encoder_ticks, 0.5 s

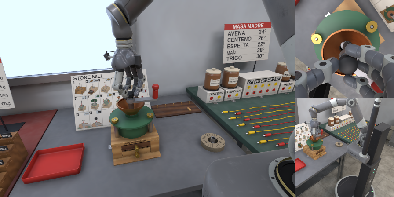R joints -31 24 4 93 -22 74 57, 525 311 268, 0 0 -100, 74 -68 0, 28, tips 0 -21 174, 30 9 172, 0 30 178, -30 9 172. Torso joints 769. Base. Camera -80 323 533, 89 -13 -44, -16 -99 -3
1700,2323,2094,3111,1792,2890,2697,28,0,-21,174,30,9,172,0,30,178,-30,9,172,769,0,0,2048

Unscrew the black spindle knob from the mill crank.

1799,2327,2215,3112,1736,2889,2043,15,0,-17,173,30,20,177,0,18,176,-30,20,177,769,0,0,2047
